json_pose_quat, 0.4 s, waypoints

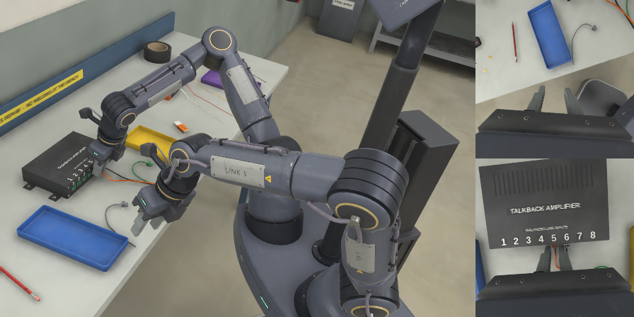R 469 -426 31, 20 -19 -96, -70 -71 0, 14. L 436 -64 163, 29 -21 -93, -91 -37 -20, 39. Camera 626 579 854, -40 -70 -59, -91 39 16
{"right": {"position": [0.469, -0.426, 0.031], "rotation": [0.052, 0.915, -0.378, 0.130], "gripper": 0.014}, "left": {"position": [0.436, -0.064, 0.163], "rotation": [0.003, 0.807, -0.561, 0.184], "gripper": 0.039}}

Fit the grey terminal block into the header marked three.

{"right": {"position": [0.464, -0.414, 0.074], "rotation": [0.067, 0.963, -0.228, 0.129], "gripper": 0.024}, "left": {"position": [0.435, -0.063, 0.163], "rotation": [0.006, 0.808, -0.561, 0.181]}}
